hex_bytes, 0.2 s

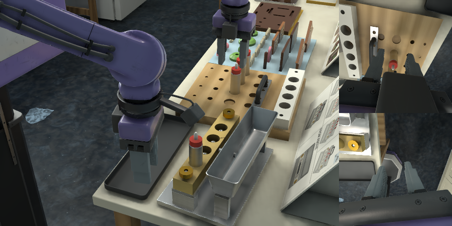R -55 527 604, 0 100 1, -22 1 -98, 37. L 142 564 1046, 1 100 0, -92 0 39, 44. Base. Camera 724, -2 57 82, 100 3 0

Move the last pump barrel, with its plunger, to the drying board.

8008008008008008009BBA467DB76A80180F842873800800800
